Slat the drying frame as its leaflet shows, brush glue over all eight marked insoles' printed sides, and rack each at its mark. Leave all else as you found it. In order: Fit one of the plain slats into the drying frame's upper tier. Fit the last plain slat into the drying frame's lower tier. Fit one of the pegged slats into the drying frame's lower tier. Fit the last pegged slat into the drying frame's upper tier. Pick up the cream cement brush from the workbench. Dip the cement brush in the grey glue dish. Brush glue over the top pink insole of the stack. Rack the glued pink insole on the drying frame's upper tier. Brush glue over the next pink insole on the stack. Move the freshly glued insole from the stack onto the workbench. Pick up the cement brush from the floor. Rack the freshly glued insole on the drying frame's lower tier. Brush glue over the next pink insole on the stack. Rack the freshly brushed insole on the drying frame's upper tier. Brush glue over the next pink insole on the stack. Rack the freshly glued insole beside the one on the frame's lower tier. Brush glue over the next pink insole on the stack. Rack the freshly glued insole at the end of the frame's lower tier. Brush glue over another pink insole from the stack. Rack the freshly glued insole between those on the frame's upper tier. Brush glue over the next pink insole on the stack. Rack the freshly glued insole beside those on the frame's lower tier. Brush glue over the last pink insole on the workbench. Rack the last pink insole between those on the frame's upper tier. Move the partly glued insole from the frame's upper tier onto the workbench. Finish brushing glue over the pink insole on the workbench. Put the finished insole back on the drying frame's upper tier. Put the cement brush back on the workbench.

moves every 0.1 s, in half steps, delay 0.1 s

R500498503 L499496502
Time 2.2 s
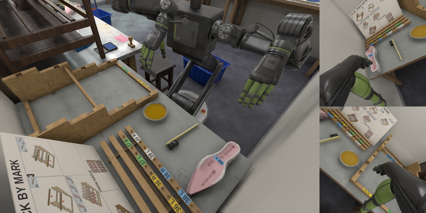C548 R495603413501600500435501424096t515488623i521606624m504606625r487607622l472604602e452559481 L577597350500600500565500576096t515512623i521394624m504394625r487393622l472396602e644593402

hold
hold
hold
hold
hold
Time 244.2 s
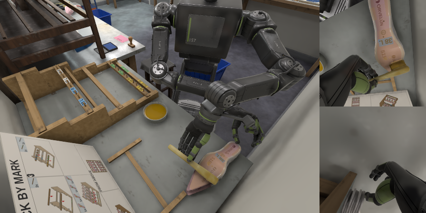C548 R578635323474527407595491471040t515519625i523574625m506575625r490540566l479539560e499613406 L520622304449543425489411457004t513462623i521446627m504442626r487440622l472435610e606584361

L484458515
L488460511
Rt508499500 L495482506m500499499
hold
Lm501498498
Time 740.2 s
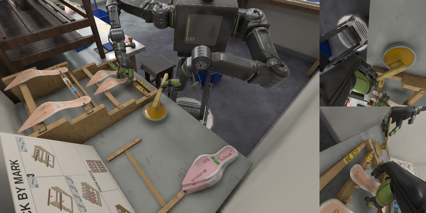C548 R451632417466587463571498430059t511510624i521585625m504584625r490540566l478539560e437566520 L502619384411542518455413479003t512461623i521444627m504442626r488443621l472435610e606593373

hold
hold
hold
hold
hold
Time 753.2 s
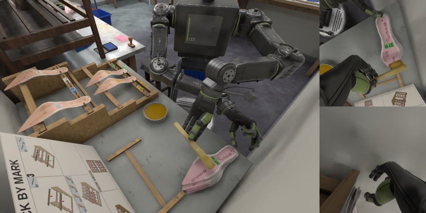C548 R575636320474528408595490470040t515519624i524574626m506574625r491540566l479539560e498607405 L523612315445544429474410465003t512461623i521444627m504442626r488443620l472435610e608578371

hold
hold
hold
hold
hold
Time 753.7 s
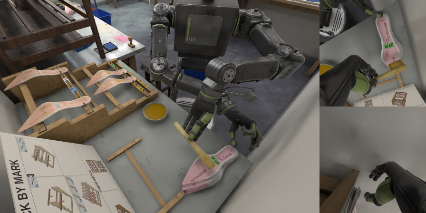C548 R575636320474528408595490470040t515519624i524574626m506574625r491540566l479539560e498607405 L523612315445544429474410465003t512461623i521444627m504442626r488443620l472435610e608578371

hold
hold
hold
hold
hold
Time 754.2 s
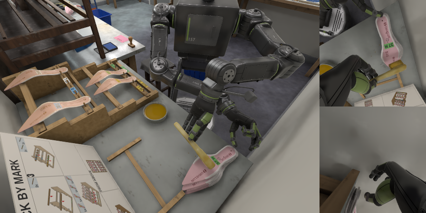C548 R575636320474528408595490470040t515519624i524574626m506574625r491540566l479539560e498607405 L523612315445544429474410465003t512461623i521444627m504442626r488443620l472435610e608578371

hold
hold
R499508504
R499520504e505524512
R499522504e505530515
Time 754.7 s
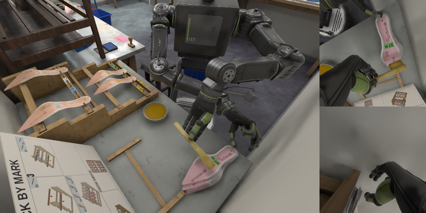C548 R575639320474528408595490471040t515519624i524574626m506574625r491540566l479539560e499610406 L523612315445544429474410465003t512461623i521444627m504442626r488443620l472435610e608578371

R497518503e505524512
R496510502e503516508
Rt503500500e502506504
R497502500
Rt505500500
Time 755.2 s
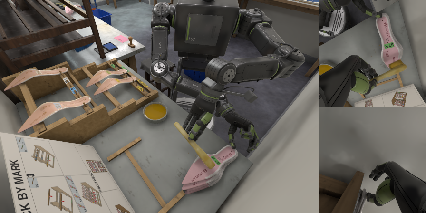C548 R575641321474528407595491471039t512520624i524574626m506574625r491540566l479539560e500613408 L523612315445544429474410465003t512461623i521444627m504442626r488443620l472435610e608578371

Rt506499501
hold
Rt507499501 L502500507496500505500
Rt508499500 L505502515492500509500
Rt508499500 L512506523488500514500
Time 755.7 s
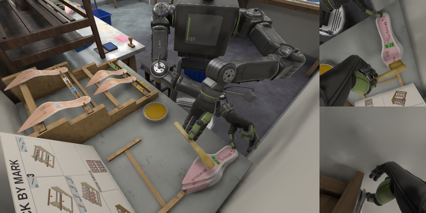C548 R575641321474527407595491471040t512520624i524574626m506574625r491540566l479539560e500613408 L524612317443540428477408467003t512461623i521444627m504442626r488443620l472435610e611580371

Rt509499500 L515508532484500518500
L518512537480500523500
Rt510499500 L518512540479500524500
L517514539480500523500
L517518536480500523500
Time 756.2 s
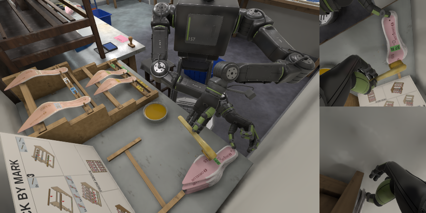C548 R575641321474527407595491471040t513519624i524574626m506574625r491540566l479539560e500613408 L528615326438514423497401484003t512461623i521444627m504442626r488443620l472435610e627589374

Rt510500501 L510528525487502515500
L504536514493502508500
Rt511500501 L498538506
L496538505
L510522482503500503500
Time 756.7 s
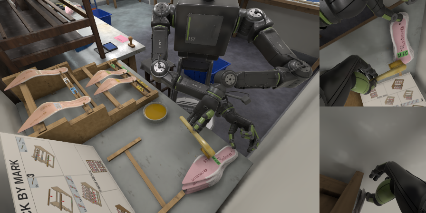C548 R575640321474527407595491471040t514519625i524574626m506574625r491540566l479539560e500613408 L529624329436504423504401491003t512461623i521444627m504442626r488443621l472435610e632598378

Rt511500500 L528502453509500505500
Rt511499500 L538490435512500508500e528472501
Rt512499500 L537486437511500509500
L511492481503500503500
L478502534495500496500
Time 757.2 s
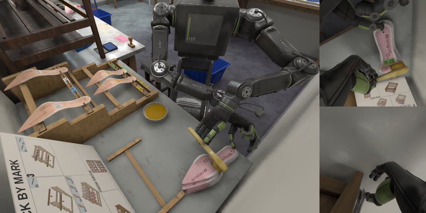C548 R576640320474527407595491471040t514519625i524574626m506574625r491540566l479539560e500613408 L537623317436506424510402484003t512461623i521445627m504442626r488442621l472435610e637594378

L456510565491500492500
L458508564489500491500
Rt512500500 L483500522497500497500
L516492466506500505500
L535488435509500508500e524474500
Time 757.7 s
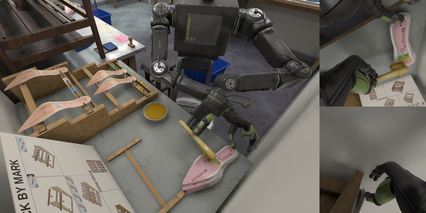C548 R575640321474527407595491471039t515520624i524574626m506574625r491540566l479539560e500612408 L532624324436506423506401487003t512461623i521445627m504442626r488442621l472435610e634597378

L535486435509500508500
L510494479503500503500
Rt513499499 L477504533495500496500
L456510565492500491500
L455506567491500489500
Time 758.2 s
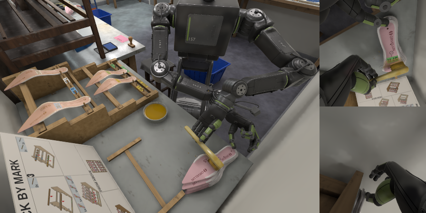C548 R575640320474527407595491471040t515519624i524574626m506574625r491540566l479539560e499613408 L531624323436506424506401487003t512461623i521445627m504442626r488442621l472435610e633596377

L476498519502500489500
R497508503 L498490456517500486500
Rt512499501 L512484420524498484500
L513482416524498484500
L494490471515500486500
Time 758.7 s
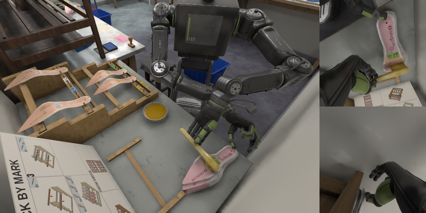C548 R575640320474527407595491471040t515519624i524574626m506574625r491540566l479539560e500613408 L531623313439525425493404474003t512461623i521445627m504442626r488442621l472435610e624589373

Rt513500500 L467502538501502487500
L454508574492502488500e470494495
L454508577491502489500
L472504544
Rt513499500 L495500506
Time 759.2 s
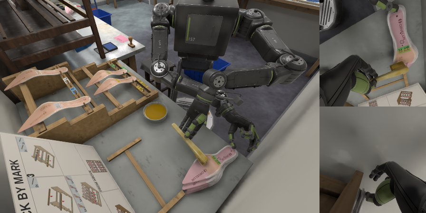C548 R575640321474527407595491471039t515520624i524574626m506574625r491540566l479539560e499613408 L521625326440528425483404478003t512461623i521445627m504442626r488442621l472435610e616587372

L510498482503500503500
L513496479
L509496487502498501500
hold
Rt513499500
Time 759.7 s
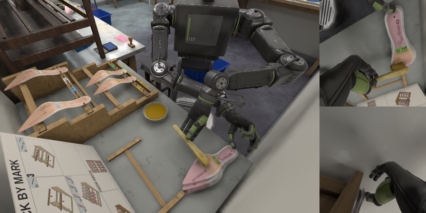C548 R575640321474527407595491471040t515520624i524574626m506574625r491540566l479539560e499613408 L523624322440528425485404476003t512461623i521445627m504442626r488442621l472435610e618587372

hold
hold
Rt513498500
L496498505
L491500513500502497500
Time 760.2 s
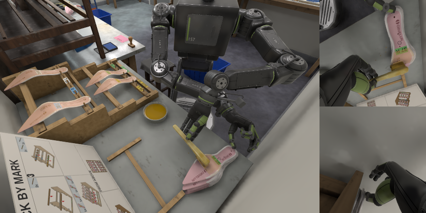C548 R575640321474527407595491471040t515519624i524574626m506574625r491540566l479539560e500613408 L523624323440528425485404476003t512461623i521445627m504442626r488442621l472435610e617587372

L487502521
L485500524497500497500
L493500508498500499500
Rt512499501 L515496468506498502500
L535490432510498506500
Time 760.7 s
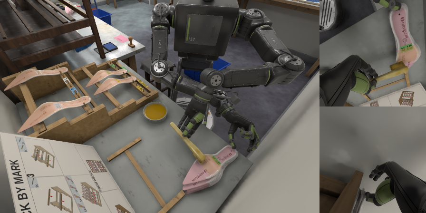C548 R575640321474527407595491471040t515520624i524574626m506574625r491540566l479539560e500613408 L522625323441529425483404476003t512461623i521445627m504442626r488442621l472435610e616587372

L544486419512498508500
Rt512498500 L532490443508498507500
L493500508498500499500
Rt512498500 L463508561494502492500
L450508581491502492500
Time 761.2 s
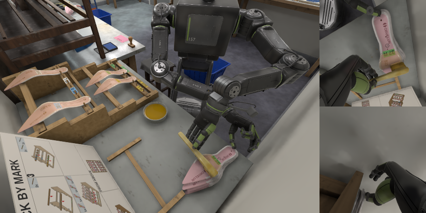C548 R576640321474527407595491471040t515519625i524574626m506574625r491540566l479539560e500613408 L525624317440531426484405472003t511461623i521445627m504442626r488442621l472435610e617587372

Rt511499500 L461504554495500493500
L489500488505498497500
L510494434514498499500
L518494412514498502500
L512496431510498501500
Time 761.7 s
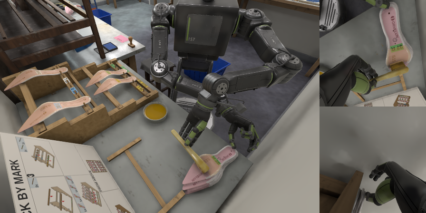C548 R575640321474527407595491471040t515519625i524574626m506574625r491540566l479539560e500613408 L523625312442537427482407467003t511461623i521445627m504442626r488442621l472435610e611586371

Rt510498500 L500498476
L489498512
L486500525498500499500
Rt510498500 L491500519
L500500500
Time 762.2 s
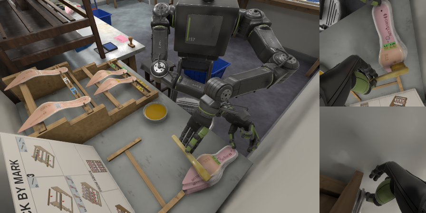C548 R575640321474527407595491471040t514519624i524574626m506574625r491540566l479539560e500613408 L521625312443538427482408466003t512461623i521445627m504442626r488442621l472435610e609585371

L509498484502500501500
L511496478
L505498491
L482500530497500500500
Rt510499500 L463504561494500498500
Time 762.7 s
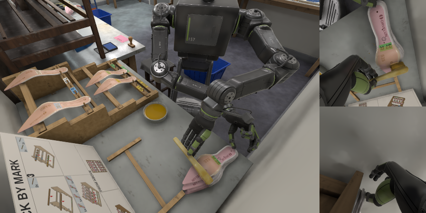C548 R576640320474527407595491471040t514519624i524574626m506574625r491540566l479539560e500613408 L522625311442538428482408466003t512461623i521445627m504442626r488442621l472435610e609585371

L458506572494502495500
L469504550
L500498494502500501500e500494500
L528494447503498505500
L539492428505498507500
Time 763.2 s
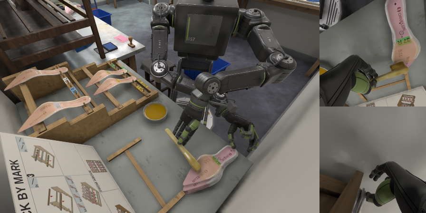C548 R575640321474527407595491471040t514520624i524574626m506574625r491540566l479539560e500612408 L518625315443537427482407468003t512461623i521445627m504442626r488442621l472435610e608585371

L526496451505498504500
Rt510499501 L495500506500500500500
L467504553494502498500
L457506571493502496500
L464506559495502496500
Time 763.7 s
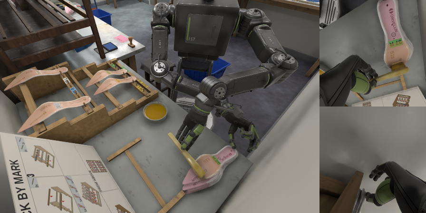C548 R575640321474527407595491471040t514520624i524574626m506574625r491540566l479539560e500613408 L516626318442535427482407469003t512461623i521445627m504442626r488442621l472435610e607585371

L482504532
hold
hold
hold
L499498502
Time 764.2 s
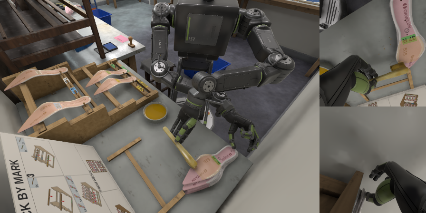C548 R575640321474527407595491471040t514520624i524574626m506574625r491540566l479539560e500613408 L514627322442535427481407470003t511461623i521445627m504442626r488442621l472435610e605586372

hold
L502500491
L509502465499498504500
Rt510498500 L512506444499498507500
L513510437498500506500
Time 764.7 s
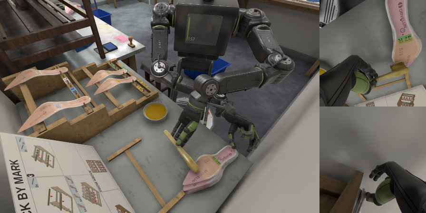C548 R575640321474527407595491471040t514520624i524574626m506574625r491540566l479539560e500613408 L515627315442534426483406470003t511461623i521445627m504442626r488441621l472435610e606587372

L505510454496500505500
L490506496496500505500
L475502531
L472500544
L477500536
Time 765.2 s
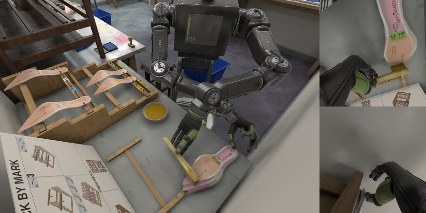C548 R575640321474527407595491471040t514519624i524574626m506574625r491540566l479539560e500613408 L512629314440530426486405473003t511461623i521445627m504442626r488441621l472435610e604588372

L491500513
L501500496500500500500
L506498490
hold
L497498503
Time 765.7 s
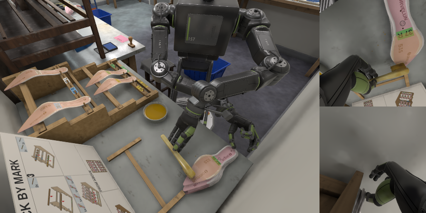C548 R575640321474527407595491471040t514519624i524574626m506574625r491540566l479539560e500613408 L512629314440530426485405473003t511461623i521445627m504442626r488441621l472435610e603588372

Rt510499501 L494498510
L492500512
L494500510
L499498502
L505498494
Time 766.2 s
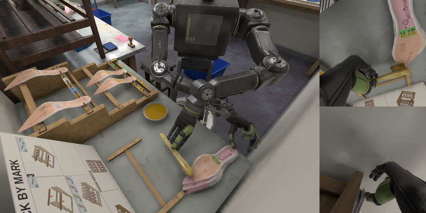C548 R575640321474527407595491471040t514520625i524574626m506574625r491540566l479539560e500613408 L510629316440530426485405473003t511461623i521445627m504442626r488441621l472435610e603589372

L508498488
L507498492500500500500
Rt510498500 L500498503
L494498510
L491500513
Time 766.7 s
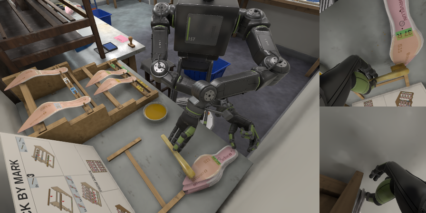C548 R575640321474527407595491471040t514519625i524574626m506574625r491540566l479539560e500613408 L511629315440530426485405473003t511461623i521445627m504442626r488441621l472435610e603589372

L496500505
L509498484
L517498465
L523498459
L514500469
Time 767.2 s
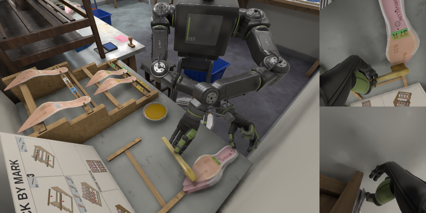C548 R575640321474527407595491471040t514519624i524574626m506574625r491540566l479539560e500613408 L514629310440530426485405473003t511461623i521445627m504442626r488441621l472435610e603588372

L491502498
L469504521
Rt510499500 L461506527
L470506516
L491502495
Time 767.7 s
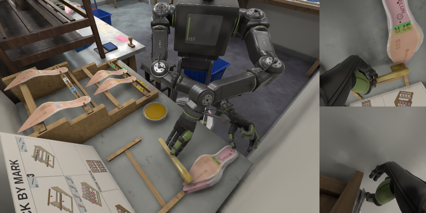C548 R575640321474527407595491471040t514520624i524574626m506574625r491540566l479539560e500613408 L508631312440530426485405473003t511461623i521445627m504442626r488441621l472435610e598589373

L507500480
L514498475
L511498478
hold
L501498498
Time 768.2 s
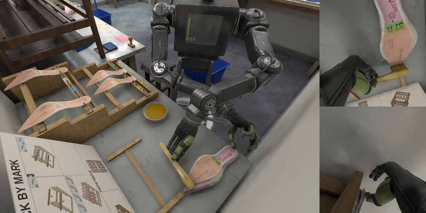C548 R575640321474527407595491471040t514519624i524574626m506574625r491540566l479539560e500613408 L510631307440530426485405473003t511461623i521445627m504442626r488441621l472435610e597589373

hold
hold
L492500512
L486500522
L482500527
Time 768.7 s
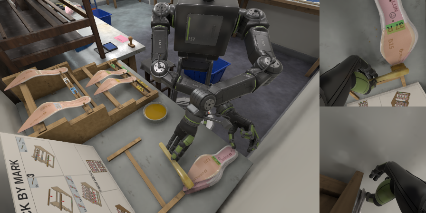C548 R575640321474527407595491471040t514519624i524574626m506574625r491540566l479539560e500613408 L509631309440530426485405473003t511461623i521445627m504442626r488441621l472435610e597589373

L483500522
L495500503
L508498485
L513498476
L511494478
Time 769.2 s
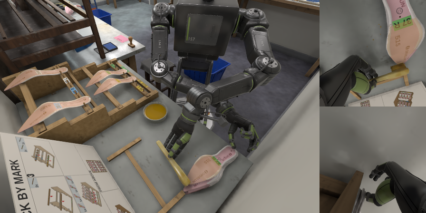C548 R575640321474527407595491471040t514519624i524574626m506574625r491540566l479539560e500613408 L508632308440530426485405473003t511461623i521445627m504442626r488441621l472435610e596589373

L500474494
L493454508499498502500
L499450513499492504500
L513456509499484507500
L523462507499476513500
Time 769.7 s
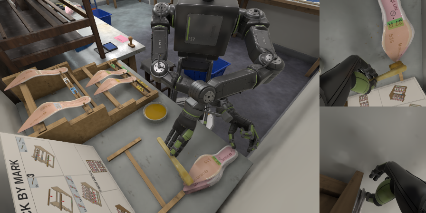C548 R575640321474527407595491471040t514520624i524574626m506574625r491540566l479539560e500613408 L509622308444528422490404473003t512461623i521444627m504442626r488443621l472435610e598585372

L526466507498470517500
L526474507498466517500
Rt510499501 L525480508500466516500e515494498
L525486508500468516500
L523490507497468516500
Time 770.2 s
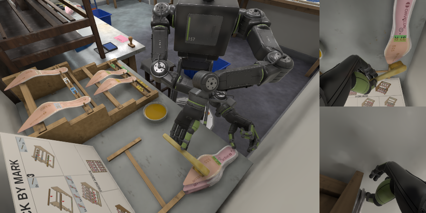C548 R575640321474527407595491471040t514520625i524574626m506574625r491540566l479539560e500613408 L517615309466520408513404475003t512461623i521444627m504442626r488443621l472435610e604584371

L523494507497466516500
L522492506498466517500
L522492506498468517500
L523494507500468516500
L524492505500466516500
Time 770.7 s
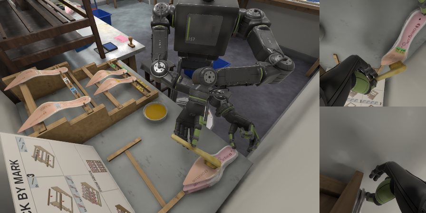C548 R575640321474527407595491471040t514520625i524574626m506574625r491540566l479539560e500613408 L525613311493515401535408484003t512461623i521444627m504442626r488443621l472435610e606587372

L523492504497466516500
Rt509498500 L520492504497468516500
L522492506498468517500
L522492506498468517500
L522492506500468516500
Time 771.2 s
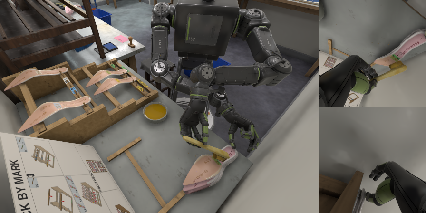C548 R575640321474527407595491471040t514519624i524574626m506574625r491540566l479539560e500613408 L532611312521514403553415499003t512461623i521444627m504442626r488443621l472435610e605589372

L521490503498466514500e491484498
L523490504498466514500e495474496
L523490504498468517500e498472496
L523494504498468517500e494482498
L527502502498466517500e497498500
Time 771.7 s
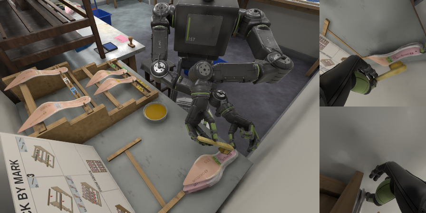C548 R575640321474527407595491471040t514519624i524574626m506574625r491540566l479539560e500613408 L540610313548518414563425519003t512461623i521444627m504442626r488443621l472435610e604584371

L524510503498468514500
L523512501498476511500
L516512503501484508500
L509506502499490504500
hold
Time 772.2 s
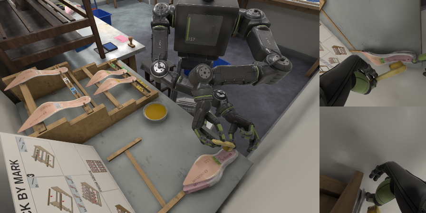C548 R575640321474527407595491471040t514519624i524574626m506574625r491540566l479539560e500613408 L546613313562523425566432533003t512461623i521444627m504442626r488443621l472435610e603587372

Rt510499500 L499498502500500500500
hold
hold
hold
hold
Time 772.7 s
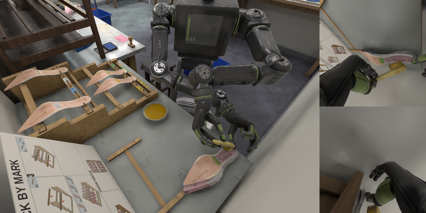C548 R575640321474527407595491471040t514519624i524574626m506574625r491540566l479539560e500613408 L546613313562523425566432533003t512461623i521444627m504442626r488443621l472435610e603587372

hold
hold
hold
hold
hold
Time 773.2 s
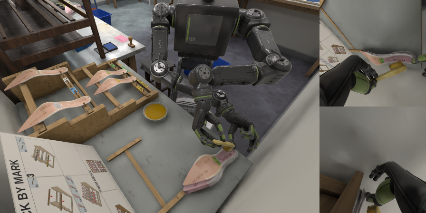C548 R575640321474527407595491471040t514519624i524574626m506574625r491540566l479539560e500613408 L546613313562523425566432533003t512461623i521444627m504442626r488443621l472435610e603587372

hold
hold
hold
hold
hold
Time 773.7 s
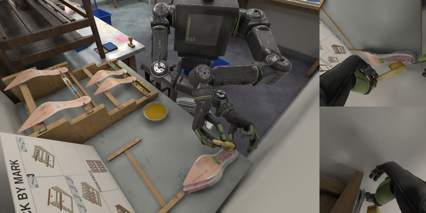C548 R575640321474527407595491471040t514519624i524574626m506574625r491540566l479539560e500613408 L546613313562523425566432533003t512461623i521444627m504442626r488443621l472435610e603587372

hold
hold
hold
Rt511498501
hold
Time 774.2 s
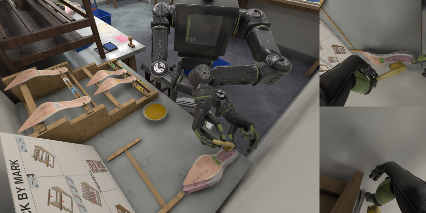C548 R575640321474527407595491471040t514519624i524574626m506574625r491540566l479539560e500613408 L546613313562523425566432533003t512461623i521444627m504442626r488443621l472435610e603587372

hold
hold
hold
hold
hold
